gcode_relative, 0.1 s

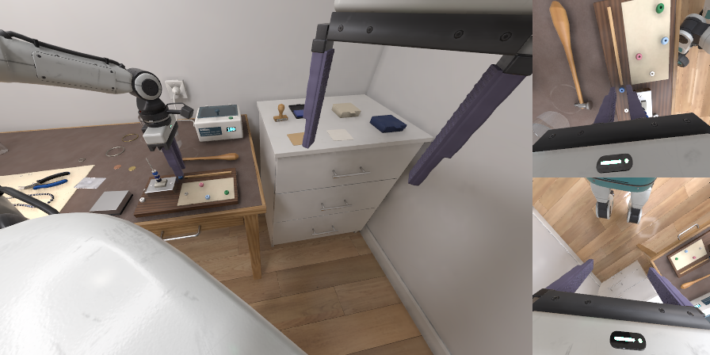R 369 51 309, 0 0 -100, 0 100 0, 128. L 349 531 62, 0 0 -100, -74 -68 0, 24. Camera 138 46 450, 60 40 -69, 55 -83 0

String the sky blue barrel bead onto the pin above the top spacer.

T2 G91 G1 X0.1 Y0.0 Z-5.1
